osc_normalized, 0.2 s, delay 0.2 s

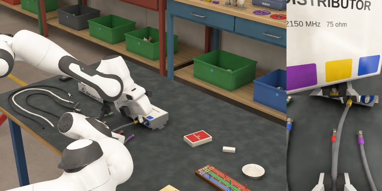R 656 126 36, 69 40 -60, 50 -86 0, 6. L 817 179 38, 26 -23 -94, 20 -94 29, 11. Camera 49 -1336 968, 42 80 -44, 88 -48 -3

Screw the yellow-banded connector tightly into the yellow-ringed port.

[-0.001, 0.003, 0.000, 0.000, 0.000, 0.001, 0.91, 0.003, -0.003, 0.007, 0.459, 0.086, 0.001, 0.83]
